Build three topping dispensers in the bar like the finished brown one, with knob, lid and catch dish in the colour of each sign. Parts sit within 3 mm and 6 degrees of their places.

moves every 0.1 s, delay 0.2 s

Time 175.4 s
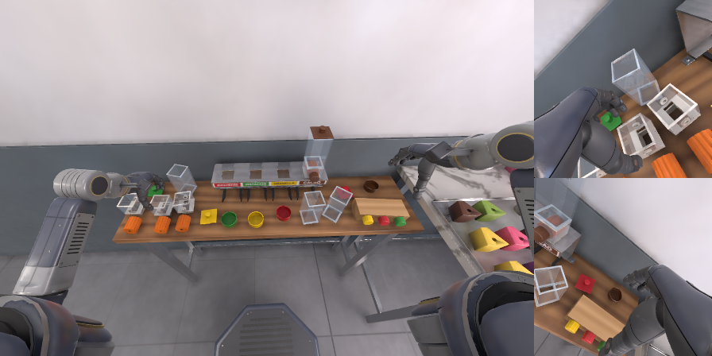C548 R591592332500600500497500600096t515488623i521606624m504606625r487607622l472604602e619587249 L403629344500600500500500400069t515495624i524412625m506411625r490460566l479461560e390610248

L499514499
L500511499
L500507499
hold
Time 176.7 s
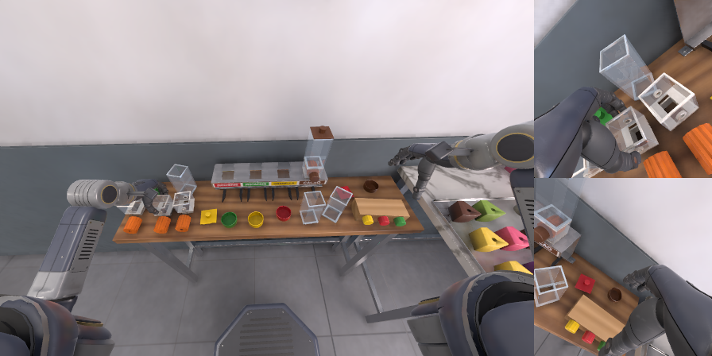C548 R591592332500600500497500600096t515488623i521606624m504606625r487607622l472604602e619587249 L403637344500600500500500400056t515489624i524419625m506418625r490460566l479461560e393613245

L500501499t500495500i500502500m500502500
Lt501487499i500505500m500504499r500500497l500500498
L500498499t501478497i499509499m500507498
L499489500t501479497i499510499m500509498r500500497l500500497
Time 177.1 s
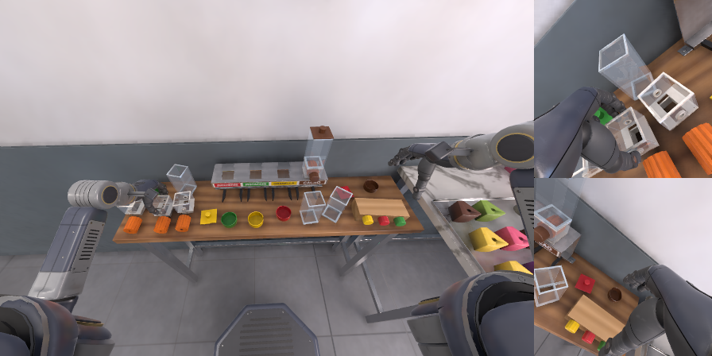C548 R591592332500600500497500600096t515488623i521606624m504606625r487607622l472604602e619587249 L403637344500600500500500400052t515488624i524421626m507421625r490460565l479461559e393613245

L499476500t501479496i499512498m499511497r500500497
L500462500499500499500r500500497l501500498
L504452500498499498500t501479497r500500497l501499498e480474520
L518456501498499498500r500500497l501499498e483475523
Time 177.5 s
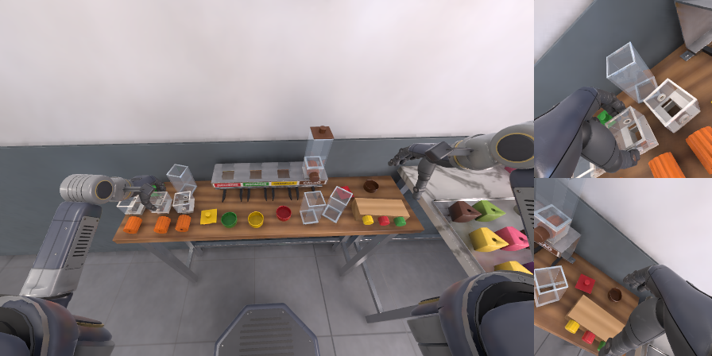C548 R591592332500600500497500600096t515488623i521606624m504606625r487607622l472604602e619587249 L403628344501600499500499400051t515487624i524421625m506421625r490460561l479460556e389609249

L533465501498500498500m500510498l500500498e490481525
L544476500r500499497l500500498e497488528
L550482500499500499500e502491530
L552485500499500498500l500499498e505491533
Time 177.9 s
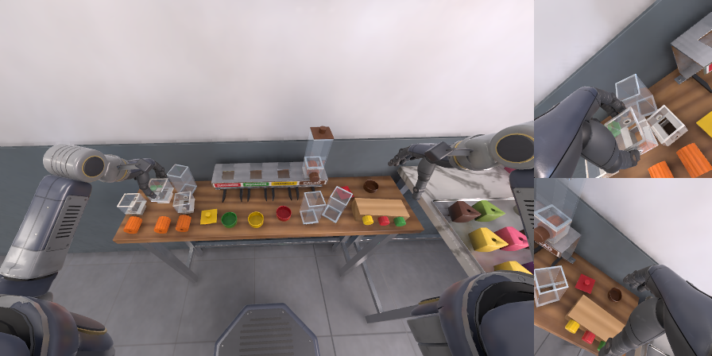C548 R591592332500600500497500600096t515488623i521606624m504606625r487607622l472604602e619587249 L416612344503600497500497400051t515487624i524422625m506421625r491460558l479460553e385600259

L552485500498500498500e508489537
L552486501498499498500r499499499e511487540
L552486503499499498500e515485542
L552487505499500498500e519485542
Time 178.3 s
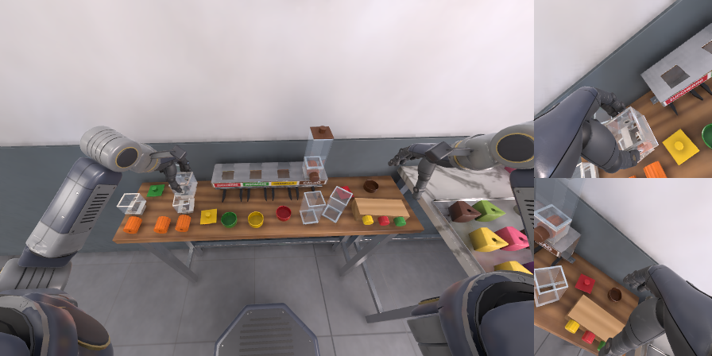C548 R591592332500600500497500600096t515488623i521606624m504606625r487607622l472604602e619587249 L439606344506600494501494400051t515487624i524422625m506421625r490459557l479459552e388595275

L552488507499500498500e525485542
L552491509499500498500e529486540
L551494511498500498500e532486537
L551496513e535487534
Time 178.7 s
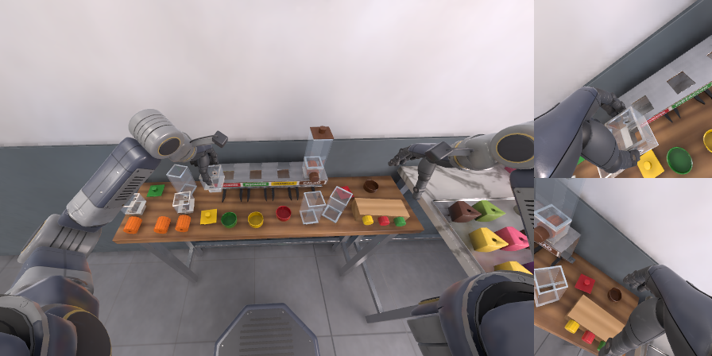C548 R591592332500600500497500600096t515488623i521606624m504606625r487607622l472604602e619587249 L462601347508599492501492400051t515487624i524422625m506421625r490458556l479459551e399589293

L551497514499500498500e538488530
L551497515499500498500e540488527
L550497516499500498500e541486524
L549496518499500498500e541486520
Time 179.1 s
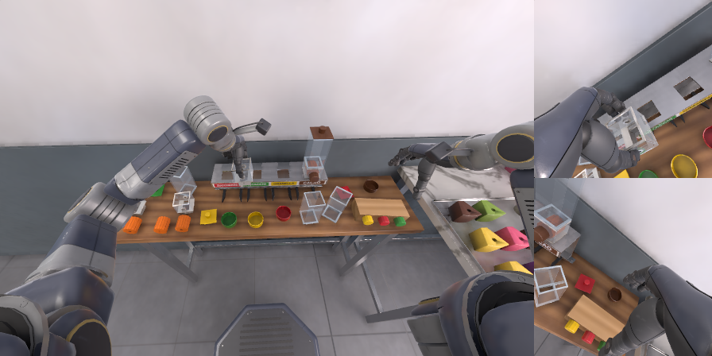C548 R591592332500600500497500600096t515488623i521606624m504606625r487607622l472604602e619587248 L485600354510599489501489401051t515487624i524422625m506421625r490458556l479459551e415583307

L548496519e543485517
L543499518500499498500e539488512
L534504515500499498500
L519510509500500498500
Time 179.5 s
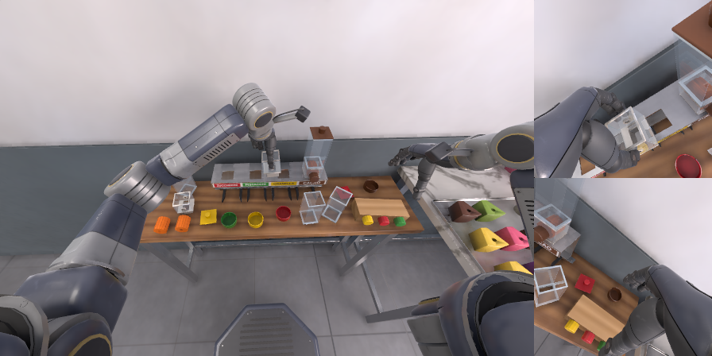C548 R591593332500600500497500600096t515488623i521606624m504606625r487607622l472604602e619587248 L506599362512598487501487401051t515487624i524422625m506421625r490458556l479459551e433577314

L507514503
L500510500500500499500
hold
hold
